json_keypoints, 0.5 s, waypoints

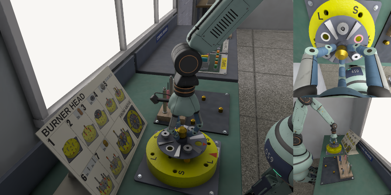R 400 -24 975, 1 0 -100, -77 -63 -1, 32, tips 0 -26 145, 20 11 144, -20 11 145. Base. Camera 542 529 1448, -5 -86 -51, -99 9 -5
{"arm": {"points": [398.7, -23.6, 1095.3, 420.2, -7.1, 975.6, 380.1, -40.0, 975.1], "thumb": [0.0, -25.7, 144.9], "index": [20.3, 11.0, 144.4], "middle": [-20.1, 11.2, 144.6]}, "base": [0.0, 0.0, 0.000]}

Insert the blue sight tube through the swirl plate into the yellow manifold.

{"arm": {"points": [398.6, -27.2, 1132.6, 419.9, -10.1, 1012.6, 377.3, -45.2, 1012.7], "thumb": [0.0, -25.9, 144.8], "index": [22.3, 13.0, 144.4], "middle": [-22.1, 12.2, 144.6]}, "base": [0.3, -0.7, 0.000]}
